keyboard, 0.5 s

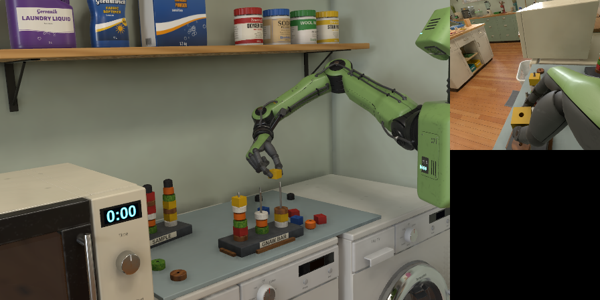R 126 312 1409, 42 75 -50, -77 0 -64, 15, tips 15 25 124, 16 64 125, 7 45 63, -10 43 56. Base. Camera 508, -1 17 99, 100 5 0

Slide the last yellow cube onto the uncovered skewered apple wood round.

> d11 f7 s13 q2 x14
